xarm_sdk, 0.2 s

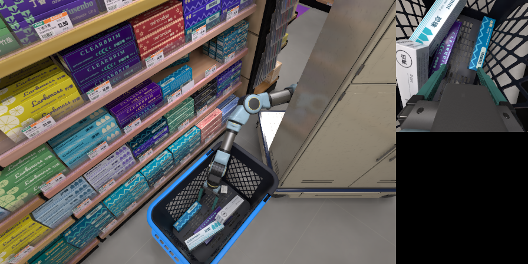R 762 362 149, 23 39 -89, 86 -51 0, 77. Camera 792 799 1402, 1 -59 -81, -100 0 -1
arm.set_servo_cartesian([762.2, 361.6, 149.1, -179.9, -26.7, 59.2])
arm.set_gripper_position(818)

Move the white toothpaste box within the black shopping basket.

arm.set_servo_cartesian([749.8, 359.7, 196.9, -180.1, -28.0, 57.3])
